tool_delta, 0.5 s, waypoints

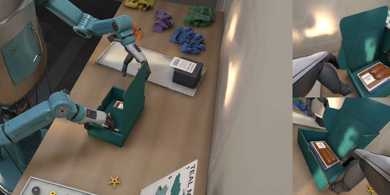R -116 957 748, 6 98 18, 100 -7 3, 67, tips 15 6 124, 21 87 125, 4 88 125. L 7 886 972, -16 90 -41, -93 0 38, 67, tips 15 -6 124, 21 -88 125, 4 -88 125. Base. Camera 1883, 5 72 69, 100 -7 0

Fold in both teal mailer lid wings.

R500500500500501500501t500500500i500500500m500500501 L530514514499511500499t500500500i500502500m500499500 B500500500
